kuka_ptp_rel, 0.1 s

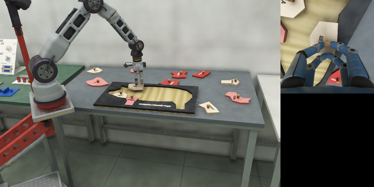R joints -7 42 102 0 35 -62, 830 69 60, 1 1 -100, 36 93 1, 11, tips 18 -13 146, 18 14 146, -18 5 146, -18 -5 146. Torso joints 442. Base. Camera 245 -1328 739, 35 82 -45, 91 -42 -6

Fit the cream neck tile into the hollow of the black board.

PTP_REL {A1 0.02, A2 0.02, A3 0.04, A4 -0.07, A5 0.01, A6 0.23}
GRIP(0.0)
